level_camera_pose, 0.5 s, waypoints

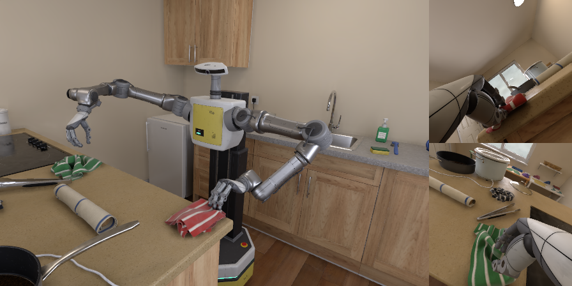R -614 367 1173, 27 96 1, -60 17 -78, 24, tips 15 30 134, 25 70 136, 7 71 136, -11 71 131. L 17 476 821, -51 56 -66, 34 83 44, 0, tips 18 -46 133, 25 -60 136, 6 -58 135, -11 -53 131. Base. Camera 1400, 1 28 96, 100 -4 0
R347592543527596501440517422024t500500500i500500500m500500500r500500500 L504619455449556434534583544000t500500500i500500500m500500500r500500500 B500500500

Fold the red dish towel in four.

R346592543527596501440518422024i500501500m500501500 L504619456450556434534583544000t501490496i498509497m500502499 B501500500
